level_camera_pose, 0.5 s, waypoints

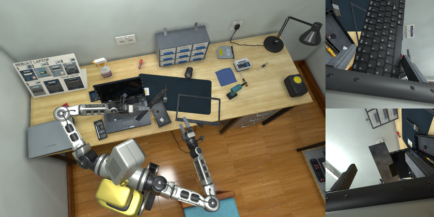R 137 1294 398, -35 5 93, -10 99 -9, 110. L -108 1289 494, 94 32 14, 35 -85 -39, 102. Base. Camera 1511, 1 93 36, 100 -1 0
R534823349465505593490599491110 L473822374594532514535415461102 B500500500

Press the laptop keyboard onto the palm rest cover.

R535824349465505593490599491110 L448838378585552508538450423092
